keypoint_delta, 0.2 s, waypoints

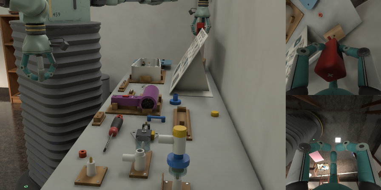R -332 247 914, 0 100 0, -59 0 -81, 13, tips 0 -15 133, 13 7 132, -13 8 133. L 341 170 1715, -2 100 -1, 34 2 94, 41, tips 0 26 145, 28 -16 146, -24 -14 145. Base. Camera 396, 0 31 95, 100 -1 0

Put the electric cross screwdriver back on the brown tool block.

R499500500498500496503500503t500501500i500500500m500500500 L501532498495498492504500517t501489496i466514481m527505488 B500500500
